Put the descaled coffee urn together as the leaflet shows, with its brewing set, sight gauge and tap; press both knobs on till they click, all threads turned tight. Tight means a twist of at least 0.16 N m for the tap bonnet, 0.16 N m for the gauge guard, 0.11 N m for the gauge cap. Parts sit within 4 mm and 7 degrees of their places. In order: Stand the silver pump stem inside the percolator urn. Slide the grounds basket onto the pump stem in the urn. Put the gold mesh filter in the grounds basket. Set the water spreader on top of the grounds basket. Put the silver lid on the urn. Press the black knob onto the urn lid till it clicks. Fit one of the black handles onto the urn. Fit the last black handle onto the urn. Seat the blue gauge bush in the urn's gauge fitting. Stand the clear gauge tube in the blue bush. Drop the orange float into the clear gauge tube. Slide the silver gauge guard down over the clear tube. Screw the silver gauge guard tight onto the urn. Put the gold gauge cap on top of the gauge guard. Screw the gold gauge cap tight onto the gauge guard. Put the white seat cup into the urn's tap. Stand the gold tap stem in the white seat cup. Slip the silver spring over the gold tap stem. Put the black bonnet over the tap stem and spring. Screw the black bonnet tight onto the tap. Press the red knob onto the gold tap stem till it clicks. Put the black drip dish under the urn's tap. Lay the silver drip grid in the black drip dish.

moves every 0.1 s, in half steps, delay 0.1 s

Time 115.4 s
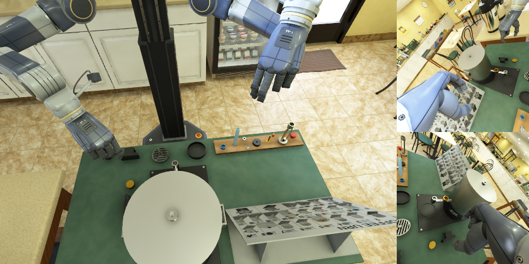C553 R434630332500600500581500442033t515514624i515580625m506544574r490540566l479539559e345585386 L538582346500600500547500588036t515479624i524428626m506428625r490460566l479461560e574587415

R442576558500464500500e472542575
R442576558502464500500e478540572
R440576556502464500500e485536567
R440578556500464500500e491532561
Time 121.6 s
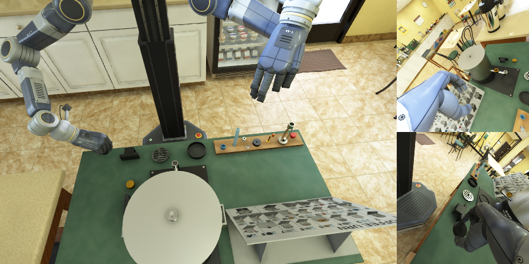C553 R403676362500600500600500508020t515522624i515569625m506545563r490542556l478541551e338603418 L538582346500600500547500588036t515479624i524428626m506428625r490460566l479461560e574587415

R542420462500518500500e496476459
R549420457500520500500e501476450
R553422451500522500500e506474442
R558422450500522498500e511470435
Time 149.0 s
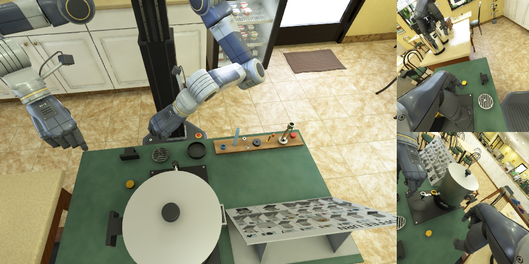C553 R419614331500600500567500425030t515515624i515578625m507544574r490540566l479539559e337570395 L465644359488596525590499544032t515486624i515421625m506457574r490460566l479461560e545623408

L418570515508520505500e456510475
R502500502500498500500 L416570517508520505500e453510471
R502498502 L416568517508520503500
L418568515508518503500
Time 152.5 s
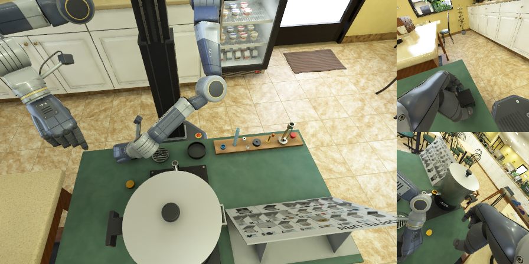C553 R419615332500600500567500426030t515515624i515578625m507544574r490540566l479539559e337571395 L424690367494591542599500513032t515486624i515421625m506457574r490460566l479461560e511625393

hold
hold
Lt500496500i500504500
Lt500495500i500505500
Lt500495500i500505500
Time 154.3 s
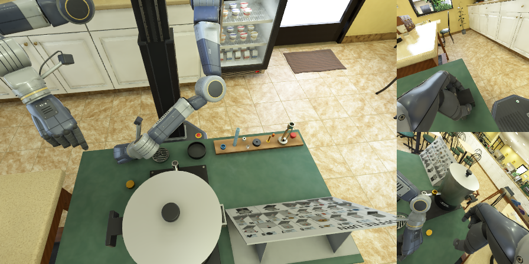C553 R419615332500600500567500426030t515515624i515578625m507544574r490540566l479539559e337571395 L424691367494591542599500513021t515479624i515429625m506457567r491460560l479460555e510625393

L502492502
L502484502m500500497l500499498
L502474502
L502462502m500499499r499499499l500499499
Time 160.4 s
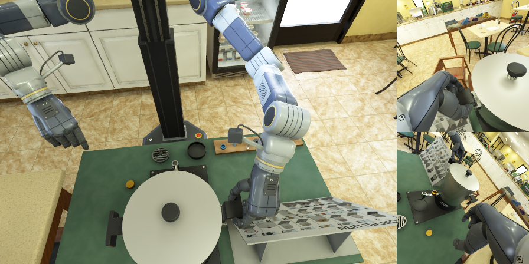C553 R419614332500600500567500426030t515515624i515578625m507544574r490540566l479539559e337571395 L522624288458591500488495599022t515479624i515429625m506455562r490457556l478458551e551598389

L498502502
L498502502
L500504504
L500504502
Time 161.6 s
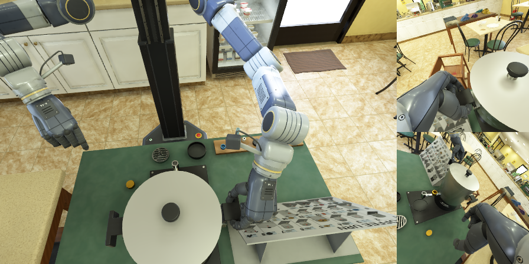C553 R419615332500600500567500426030t515515624i515578625m507544574r490540566l479539559e337571395 L520627288458591500488495599022t515479624i515429625m506455562r490457556l478458551e551600390

L499502508492500501500
hold
hold
L498504502
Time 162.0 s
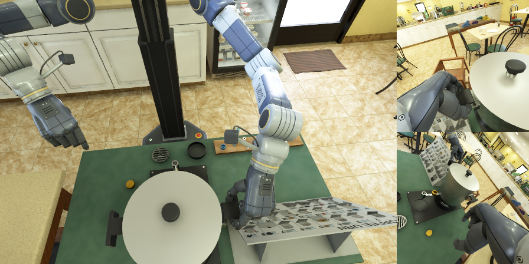C553 R419615332500600500567500426030t515515624i515578625m507544574r490540566l479539559e337571395 L520627288458590495489500599022t515479624i515429625m506455562r490457556l478458551e552602392

L498510504
L500514504
L500516504
L500514502
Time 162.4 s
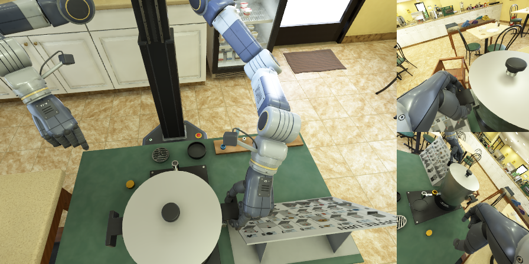C553 R419615332500600500567500426030t515515624i515578625m507544574r490540566l479539559e337571395 L520630288458590495488500599022t515479624i515429625m506455562r490457556l478458551e551604393

L500510502
hold
hold
hold
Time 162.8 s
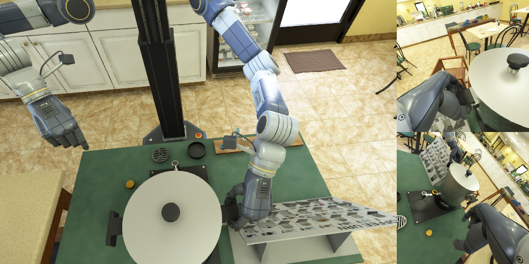C553 R419615332500600500567500426030t515515624i515578625m507544574r490540566l479539559e337571395 L520632288458590495489500599022t515479624i515429625m506455562r490457556l478458551e551604393

Lt500492499i501508499
Lt500499500i500501500
Lt500501500i500498500
Lt500502500i500497500
Lt500504500i500497500
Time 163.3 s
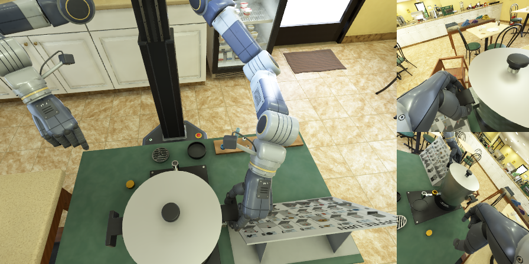C553 R419615332500600500567500426030t515515624i515578625m507544574r490540566l479539559e337571395 L520632288458590495489500599025t515481624i515427625m506455562r490457556l478458551e551604393

Lt500505500i500496500m500501503r500501502l500501501
Lt500503500m500501506r500504504l500500503
Lr500501505l500501503
Li500499500m500500506r500501503l501502506
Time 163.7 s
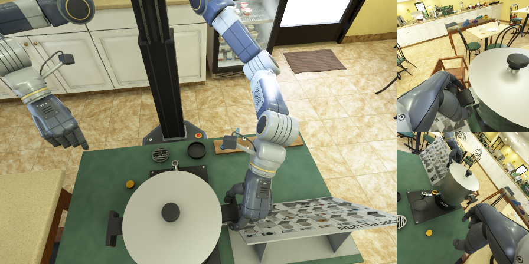C553 R419615332500600500567500426030t515515624i515578625m507544574r490540566l479539559e337571395 L520632288458590495489500599030t515485624i515423625m506456568r490459559l478459553e551604393

Lm500500506r500499504
Lr500500504l500500503
Lm500500503l500500502
Lr500500502
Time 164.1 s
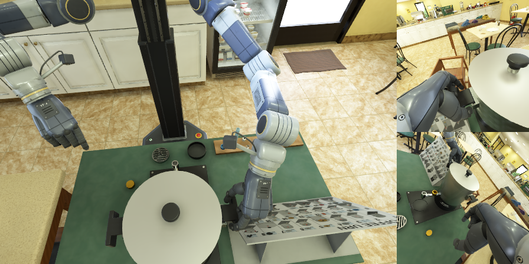C553 R419615332500600500567500426030t515515624i515578625m507544574r490540566l479539559e337571395 L520632288458590495489500599031t515485624i515422625m506456574r490459564l478460559e551604393

hold
Lr500501501
R500500502 L500496504r500501501
R502504500498500498500 L500492504
R508510497494500495500 L501484506500500498500
R513516495488500495500e502516500 L501474512
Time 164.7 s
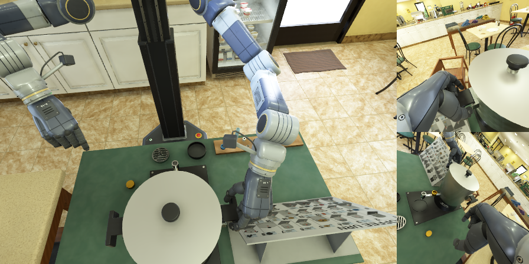C553 R420616331502600498567497426030t515515624i515578625m507544574r490540566l479539559e337572395 L520630289458591495489500599031t515485624i515422625m506456574r490460566l478461559e551604393

R519526492483500490500e499532508 L499470524501498494500t500495500i500505500
R525538489477498486500e501552512 L502470538501494492500
R532550483472496483500e504578519 L502476557501492488500t500495500i500506500
R540558480466496478500e513604528 L502486573504490484500t500499500i500502500
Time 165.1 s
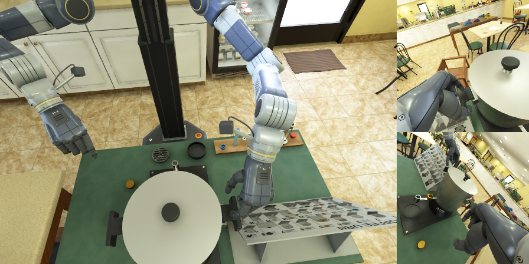C553 R426624327511598482567479429030t515515624i515578625m507544574r490540566l479539559e337583398 L521625296464593494485500599024t515480624i515427626m506456574r490460566l478461559e555604397

R545566477460496476500 L503496585504490480500t500494499i501507499m500500499r500500499
R547572473459494473500 L504510597506488479500t500498500i500503500m500501500r499500500e523520549
R549572473459492473500 L503522603507486477500t501493499i501508499m500500499r500500499l501500499e519522550
R547570475460492476500 L503530601507486475500t500501500i500498500m500500501r500500501l501500501e511526549
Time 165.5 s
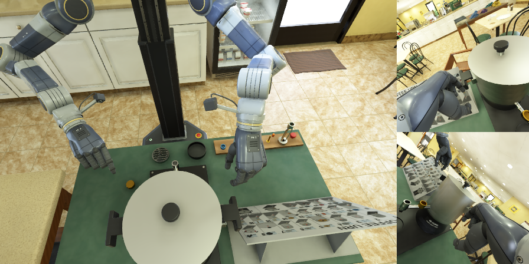C553 R435637321528587459564451440030t515515624i515578625m507544574r490540566l479539559e341603405 L522626314478597494476500597018t515477624i515431625m506457574r490460565l478461559e559608405

R541564476464494478500 L502540597509486475500e503528545
R534558480468494480500 L500550591511486475500e498528542
R528546485476494483500 L501560585511486475500e494530542
R519532490483496488500 L501568581510484477500e490530541
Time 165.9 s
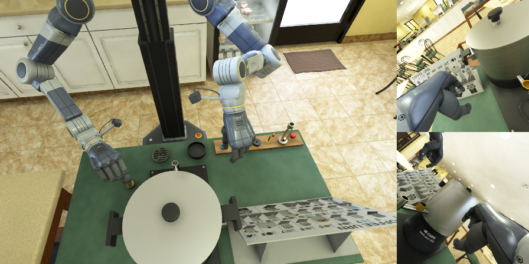C553 R445651315545566440556427461030t515515624i515578625m507544574r490540566l479539559e352618406 L523637336499600499465501594019t515477624i516429625m506456574r490460566l479461560e560616419

R513520493489498493500 L502576577512484477500e486530537
R508510497492498495500 L500580572512486477500e484528535
R502504498 L501582568512486477500e485524531
L501582566512486477500e485520527
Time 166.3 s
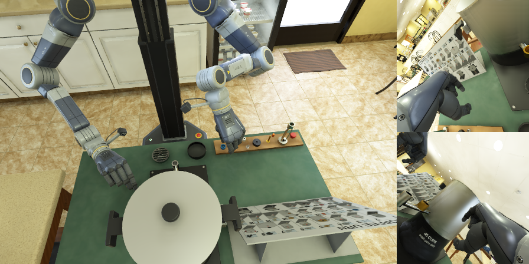C553 R448653313548561437554423466030t515515624i515578625m507544574r490540566l479539559e355619404 L524654352515599508454500589020t515478624i516429625m506456574r490460566l479461560e557622428

L501582566512486477500e484518520
L501580564514486479500
L502574559512488481500
L501566550512490483500
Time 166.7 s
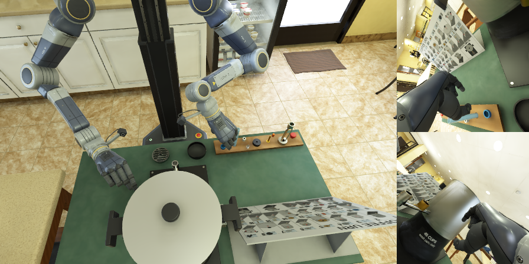C553 R447654313548561437554423466030t515515624i515578625m507544574r490540566l479539559e355619404 L525671366529594519445501584020t515478624i516429625m506456574r490460566l479461560e554626433

L500558542509490487500
L500548534507492491500
L501536524505496492500
L501524514504498496500
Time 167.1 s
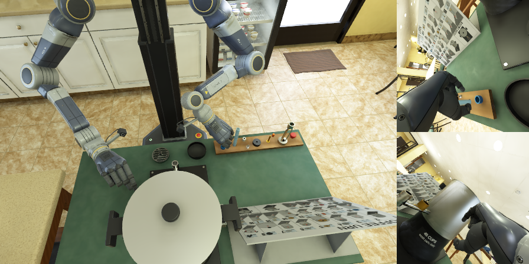C553 R447654313548561437554423466030t515515624i515578625m507544574r490540566l479539559e355619404 L525681373535590525441501581020t515478624i516429625m506456574r490460566l479461560e551628434

L499516508502498498500
L500510504
L500504502
hold
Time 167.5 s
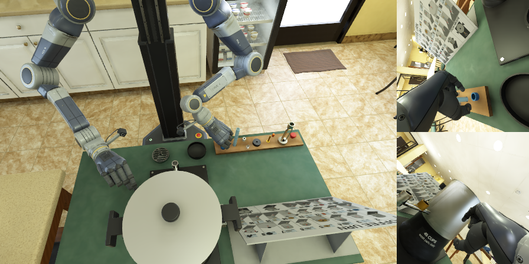C553 R447654313548561437554423466030t515515624i515578625m507544574r490540566l479539559e355619404 L525685375536589527440500580020t515478624i516429625m506456574r490460566l479461560e550629434

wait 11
L500510502
L500520500
L500526500
L498526502502500500500
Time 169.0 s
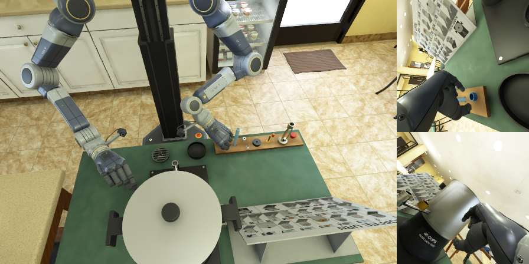C553 R447654313548561437554423466030t515515624i515578625m507544574r490540566l479539559e355619404 L526687374536589527440500580020t515478624i516429625m506456574r490460566l479461560e549629434

L498522502
L500518502
hold
hold
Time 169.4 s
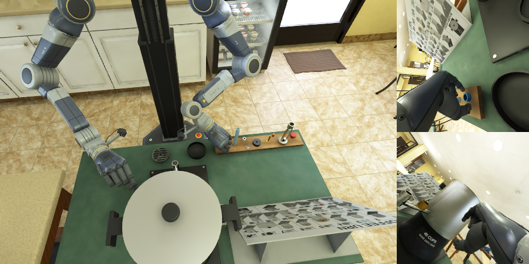C553 R447654313548561437554423466030t515515624i515578625m507544574r490540566l479539559e355619404 L525692374536589528440500580020t515478624i516429625m506456574r490460566l479461560e548630434

hold
Lt500496500i500504500
hold
Lt500496500
Lt500497500i500504500
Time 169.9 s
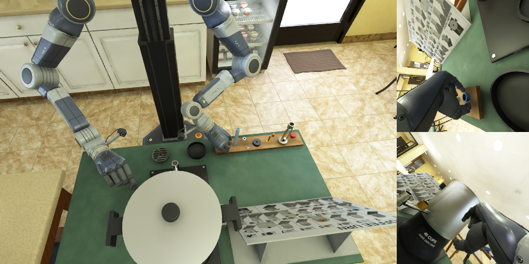C553 R447654313548561437554423466030t515515624i515578625m507544574r490540566l479539559e355619404 L525692374536589528440500580015t515474624i516432625m506456574r490460566l479461560e548630434

Lt500497500
Lt500497500i500504500
Lt500497500i500504500
Lt500497500i500504500
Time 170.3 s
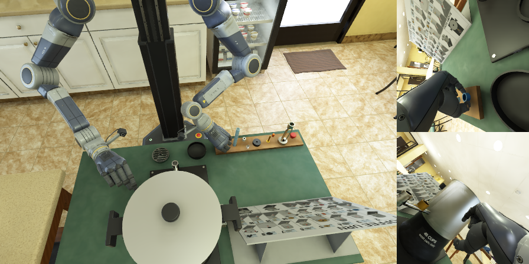C553 R447654313548561437554423466030t515515624i515578625m507544574r490540566l479539559e355619404 L525692374536589528440500580010t515471624i516436626m506456574r490460566l479461560e548630434

Li500503499m500500499r500500499l500500499
Lt500494498i500506498m500500497r500500497l500500497
hold
Lt501492498i501507498m500500497r500500497l501500497
Lm500500497r500500497l501500498
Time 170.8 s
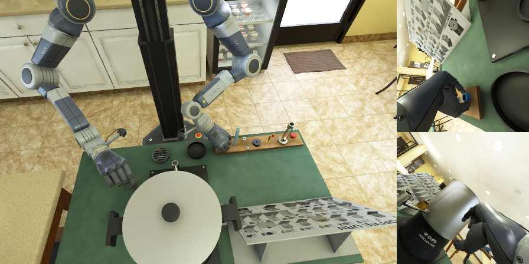C553 R447654313548561437554423466030t515515624i515578625m507544574r490540566l479539559e355619404 L525692374536589528440500580009t515470624i515437625m506456572r490460564l479461557e548630434

Lm500500497r500500497l500500498
Lm500500497r500500497l500500498
hold
Lm500500497r500499498l500499498
L500500500
hold
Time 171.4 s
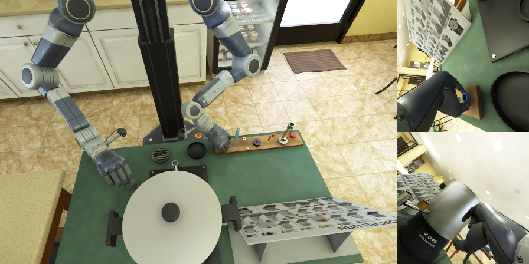C553 R447654313548561437554423466030t515515624i515578625m507544574r490540566l479539559e355619404 L525692374536589528440500580008t515470624i515437625m507456566r490460559l479460553e548630434

Lt500493498m500499498r500499499l500499499
L500500502
hold
Lt500493499r499499499
L500496502
L498490500500502500500
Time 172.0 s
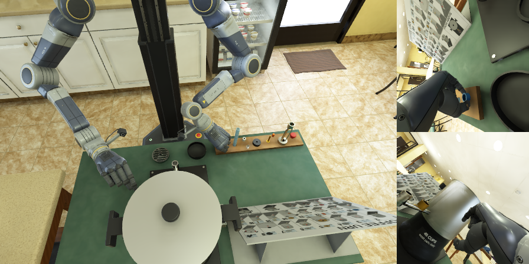C553 R447654313548561437554423466030t515515624i515578625m507544574r490540566l479539559e355619404 L525693374536589528440500580009t515470624i515437625m507455564r490458557l478459552e548630434

L494482495498508500500
L491476491498516500500
L483470486500524500500
L478464480500530500500
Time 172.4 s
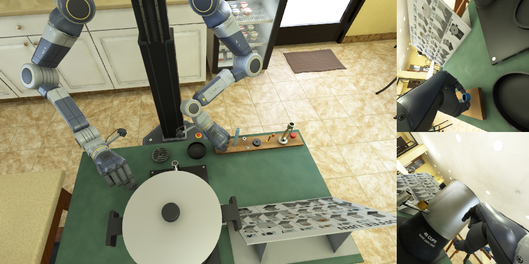C553 R447654313548561437554423466030t515515624i515578625m507544574r490540566l479539559e355619404 L524689373538589525445500584009t515470624i515437625m507455564r490458557l478459552e550629433

L473458473500538500500
L467456468500544500500e528470467
L463454466500548500500
L464452464500552500500
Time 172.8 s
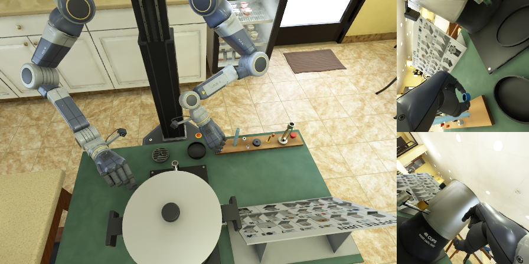C553 R447653313548561437554423466030t515515624i515578625m507544574r490540566l479539559e355619404 L517679365544589511475500597009t515470624i515437625m507455564r490458557l478459552e556622425

L464452464500552502500
L464452464500552502500
L464454464498552500500
L464456462498552500500
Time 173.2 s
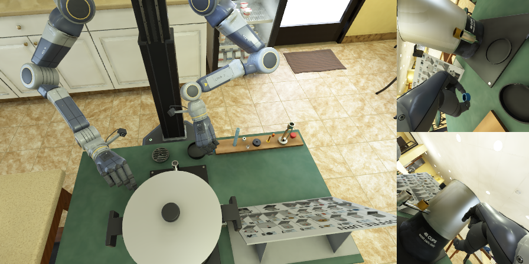C553 R447654313548561437554423466030t515515624i515578625m507544574r490540566l479539559e355619404 L510670357545589496510499600009t515470624i515437625m507455564r490458557l478459552e561616420

L462458460500552502500e528444465
L462462460500552502500e524438460
L460468458500552502500
L460472456500552500500
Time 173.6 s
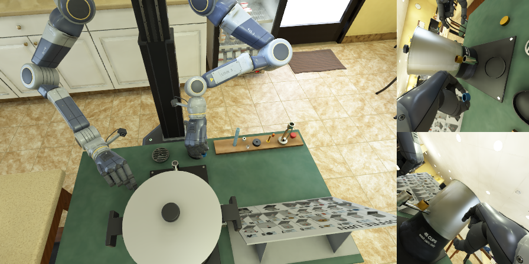C553 R447654313548561437554423466030t515515624i515578625m507544574r490540566l479539559e355620404 L501660346539589477552500585009t515470624i515437625m507455564r490458557l478459552e567601410

L458474455500552500500
L459476453500552502500
L459478453500552502500e492408443
L461480454500550502500e480396438
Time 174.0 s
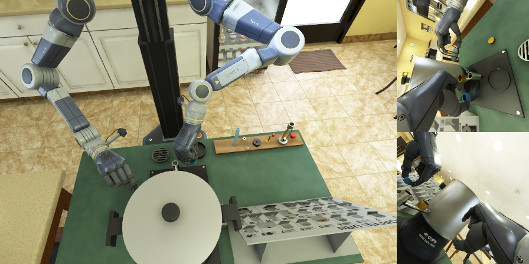C553 R447654313548561437554423466030t515515624i515578625m507544574r490540566l479539559e355620404 L491655335527589464581499558009t515470624i515437625m507455564r490458557l478459552e566584399

L464486458500544502500e466396438
L470490465500538502500
R500500502 L477494473500530502500
L484498478500520502500
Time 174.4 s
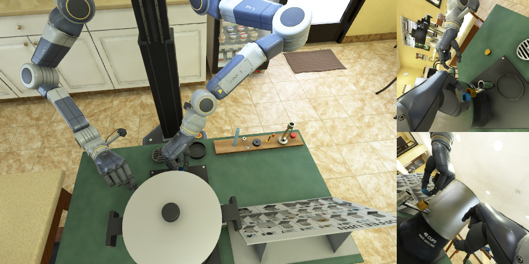C553 R447654313548561437554423466030t515515624i515578625m507544574r490540566l479539559e355619404 L483652326513589457596500529009t515470624i515437625m507455564r490458557l478459552e557561386

R500498502 L489502487500512500500t502492498
L495506493498508500500
L498508500
L502506502
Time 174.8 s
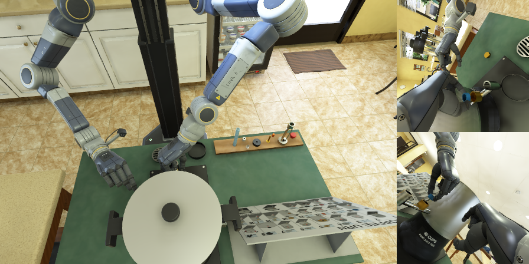C553 R447654313548561437554423466030t515515624i515578625m507544574r490540566l479539559e355619404 L481653323509589456598500521009t515470624i515437625m507455564r490458557l478459552e549554381

hold
hold
hold
hold
hold
